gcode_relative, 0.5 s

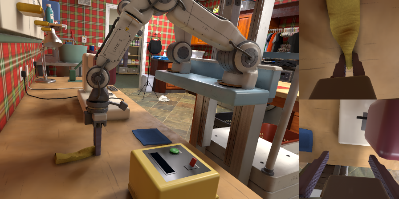R 560 -238 275, 0 0 -100, 0 -100 0, 80. L 733 88 14, 0 0 -100, 1 -100 0, 11. Camera 841 669 344, -43 -87 -24, -90 42 8

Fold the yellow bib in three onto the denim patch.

T2 G91 G1 X-34.1 Y-5.3 Z32.2 A0.0 B0.1 C5.8 S5.4
